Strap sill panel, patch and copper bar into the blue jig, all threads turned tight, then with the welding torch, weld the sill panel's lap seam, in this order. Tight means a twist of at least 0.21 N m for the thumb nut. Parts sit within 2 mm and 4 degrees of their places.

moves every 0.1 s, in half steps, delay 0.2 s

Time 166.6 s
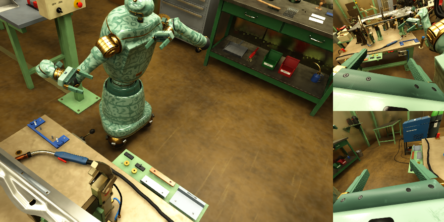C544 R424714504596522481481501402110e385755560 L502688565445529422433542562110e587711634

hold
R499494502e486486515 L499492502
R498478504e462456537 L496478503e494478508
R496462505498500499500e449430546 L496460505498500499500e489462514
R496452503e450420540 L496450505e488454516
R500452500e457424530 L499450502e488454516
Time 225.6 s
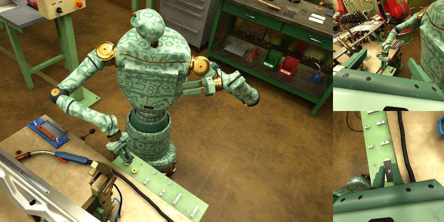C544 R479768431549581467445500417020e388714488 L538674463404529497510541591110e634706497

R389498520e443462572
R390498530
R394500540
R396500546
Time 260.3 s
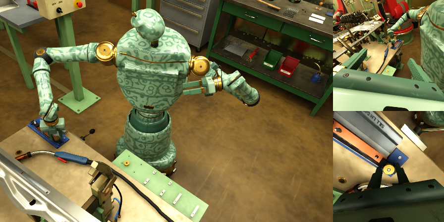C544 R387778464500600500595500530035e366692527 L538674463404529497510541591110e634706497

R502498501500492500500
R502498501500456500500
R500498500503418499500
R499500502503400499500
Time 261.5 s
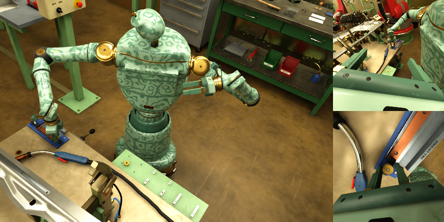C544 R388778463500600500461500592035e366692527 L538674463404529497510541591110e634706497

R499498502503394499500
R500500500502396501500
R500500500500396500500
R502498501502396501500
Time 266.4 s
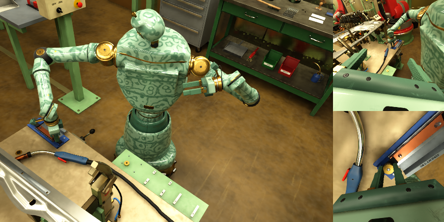C544 R388779463500600500481500598025e366692526 L538674463404529497510541591110e634706497

R498498504497608501500
R498498504498606499500
R498498504497606501500
R496498503497606501500
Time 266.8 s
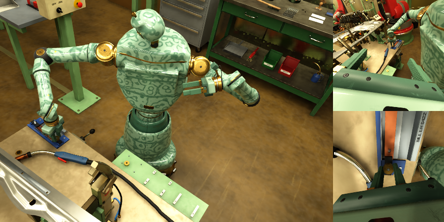C544 R388779463501600501556499583025e367693527 L538674463404529497510541591110e634706496

R496498503497600501500
R496498503497566501500
hold
R496498503499506502500
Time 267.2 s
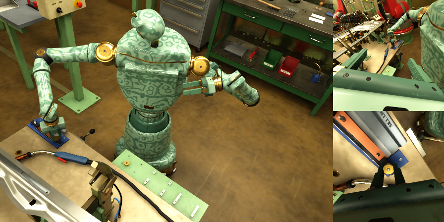C544 R388779463501600500595499532025e366693527 L538674463404529497510541591110e634706496

hold
hold
R499498502500500500500
hold
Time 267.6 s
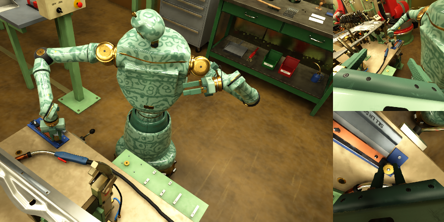C544 R388779463501600500595499530025e367693527 L538674463404529497510541591110e634706496

hold
hold
R500498500
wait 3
R499498502500500500510
hold
hold
R500500500500474500500
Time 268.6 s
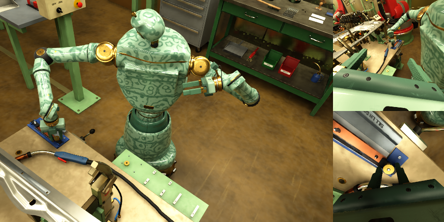C544 R388779463501600500595499530035e366693527 L538674463404529497510541591110e634706496

R499498502502432501500
R499498502502404501500
R500498500502396501500
R500500500502394501500
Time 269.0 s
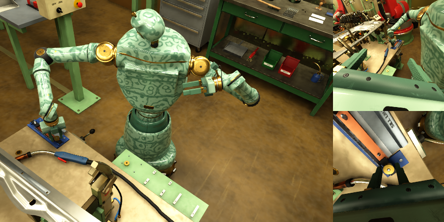C544 R388779464500600500568500573035e366693527 L538674463404529497510541591110e634706497

R500498500502394501500
R499498502502396501500
R499498502502396501500
R500500500502394501500
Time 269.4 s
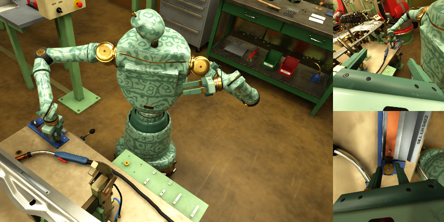C544 R388779463500600500507500600035e366693527 L538674463404529497510541591110e634706496

R500500500502394501500
R500500500503396499500
R500500500503396499500
R500498500502394501500
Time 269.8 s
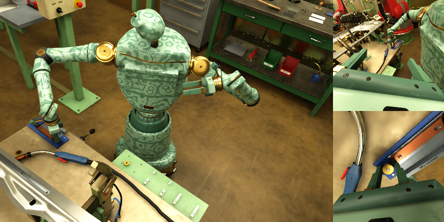C544 R387779464500600500435500576035e366693527 L538674463404529497510541591110e634706496

R499498502502396501500
R501498503502396501500
R502500501502396501500
R500500500503396499500
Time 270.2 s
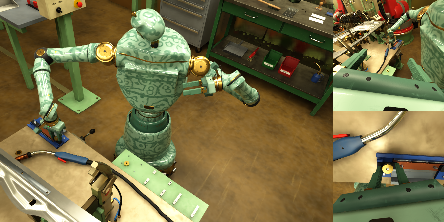C544 R388779464500600500400500509035e366693527 L538674463404529497510541591110e634706496

R500500500503394499500
R500498500500394500500
R500498500500394500500
R499500502503396499500
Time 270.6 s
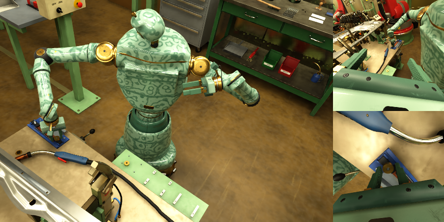C544 R388779463500600499429499429035e366693527 L538674463404529497510541591110e634706496

R500500500502394501500e500496496
R502500501502396501500
R500498500502398501500
R501500503504394500500
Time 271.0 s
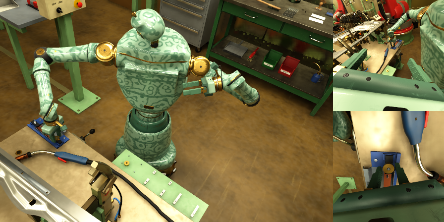C544 R388779463500600500499500400035e366692527 L538674463404529497510541591110e634706497

R500498500502394501500
R500498500502394501500
R499500502502398501500
R501500503503424499500
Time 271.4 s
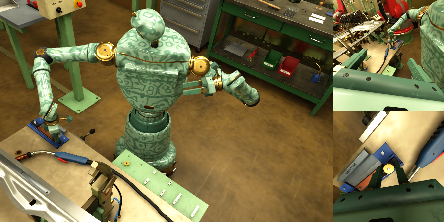C544 R388779463500600500563500422035e366692527 L538674463404529497510541591110e634706497

R500500500500464500500
R500498500
R499498502500500500500
hold
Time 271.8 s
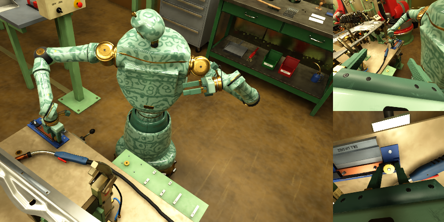C544 R388779463500600499586499449035e366692527 L538674463404529497510541591110e634706497

R500500500500500500465
hold
hold
hold
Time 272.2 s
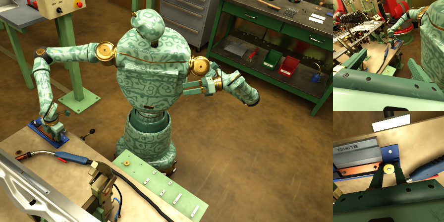C544 R388779463500600499586499449025e366692527 L538674463404529497510541591110e634706497

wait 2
R498500504500544500500
R498500504500588500500
R498500504498606499500
R498500504498608499500
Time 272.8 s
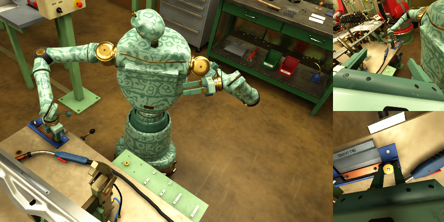C544 R388779463500600500567500425025e366692527 L538674463404529497510541591110e634706497

R498500504498608499500
R499500502497608501500
R499498502497608501500
R499498502497608501500
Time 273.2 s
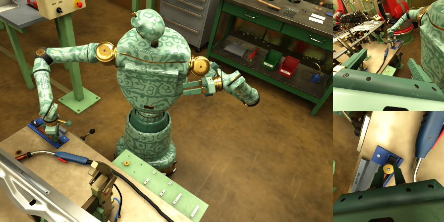C544 R388779463500600500495500400025e367693527 L538674463404529497510541591110e634706496

R498498504497610501500
R498498504497608501500e499492497
R497498501497608501500
R497498501497608501500
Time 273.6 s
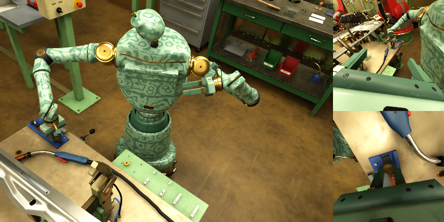C544 R388779463501600501426501433025e366692526 L538674463404529497510541591110e634706496

R497498501496608503500
R497498501496606503500
R497498501497608501500
R497498501497608501500
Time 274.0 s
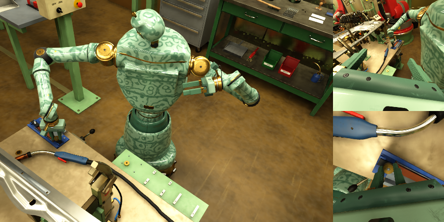C544 R388779463500600500400500505025e366692526 L538674463404529497510541591110e634706496

R497498501497608501500
R497498501497606501500
R497498501497608501500
R497498501497608501500
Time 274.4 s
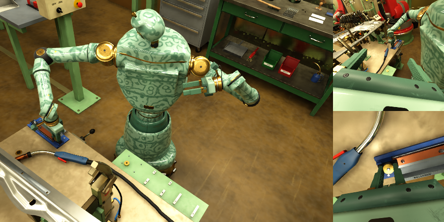C544 R388779463500600500440500580025e367693526 L538674463404529497510541591110e634706496

R496498503497606501500
R496498503497602501500
R496498503497580501500
R496498503497558501500
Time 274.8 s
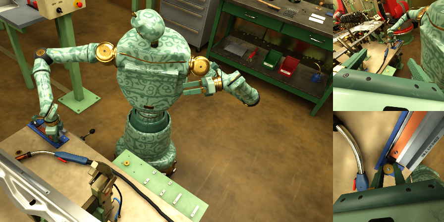C544 R388779463500600501502499600025e367693527 L538674463404529497510541591110e634706496

R496498503497546501500
R496498503497542501500
R496498503499542502500
R496498503499540502500
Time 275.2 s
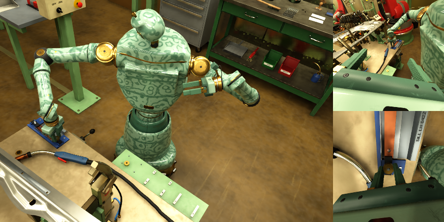C544 R388779463501600500541500591025e367693527 L538674463404529497510541591110e634706496

R496498503499532502500
R496498503499522502500
R496498503499518502500
R499498502500500500500
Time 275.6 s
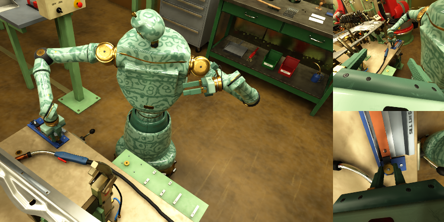C544 R388779463501600500557500582025e367693527 L538674463404529497510541591110e634706496

hold
hold
hold
hold
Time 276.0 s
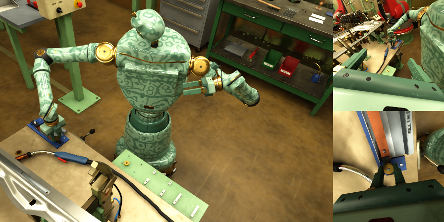C544 R388779463501600500557499582025e367693527 L538674463404529497510541591110e634706496

R500500500500498500510
hold
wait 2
R514472498500488500500
R531452495500470500500
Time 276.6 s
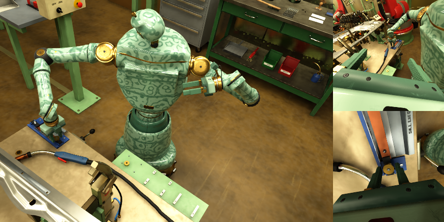C544 R388779463501600500556499583035e367693527 L538674463404529497510541591110e634706496

R560462487500438500500
R586486477500410500500
R599500474502398501500
R601502475502394501500
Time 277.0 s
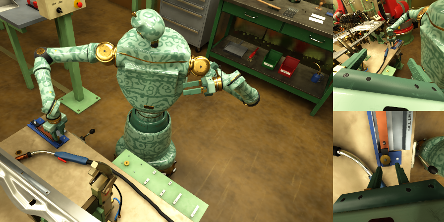C544 R397772461501600500526500596035e367695523 L538674464404529497510541590110e634706496

R602502476500394500500e523530429
R605500475500394500500
R606500473500394500500
R608502474502394501500
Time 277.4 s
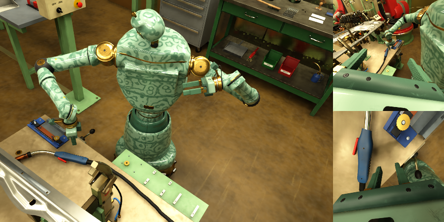C544 R419772456501600500451501587035e372702508 L538674463404529497510541591110e634706496

R609502472500396500500
R611500471500396500503
R610500473500398500500
R610500473500400500500
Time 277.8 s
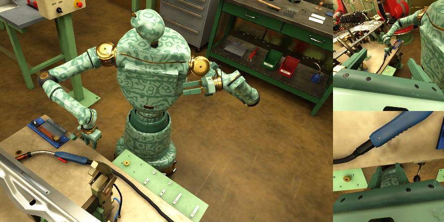C544 R442773451501600500404501527035e383706489 L538674463404529497510541591110e634706496

R613500472500402500500e585488416
R613502472502404501500
R608504474500406500500
R597512478500414500500
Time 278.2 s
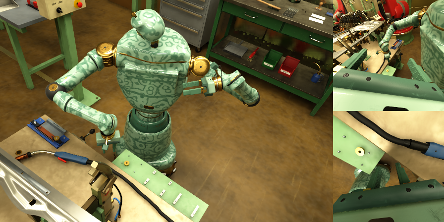C544 R466773445500600500411500455038e401705471 L538674463404529497510541591110e634706496

R563532484500442500500
R530546492500474500500
R507534499499492497500
R500512500
